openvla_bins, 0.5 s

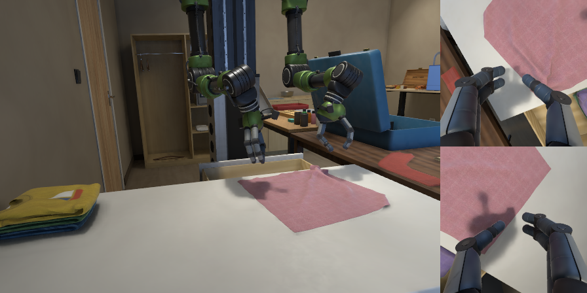R 117 33 832, 15 97 -19, -44 -11 -89, 28, tips 0 -23 145, 12 23 147, -12 22 147. L 389 -2 923, 13 98 -16, -87 19 46, 28, tips 0 23 146, 12 -22 147, -12 -22 147. Base. Camera 1149, -4 -97 -24

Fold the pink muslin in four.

142 134 98 128 102 134 57 128 128 128 128 128 128 128 128 128 137 134 103 130 159 123 57 128 128 128 128 128 128 128 128 128 128 128 128
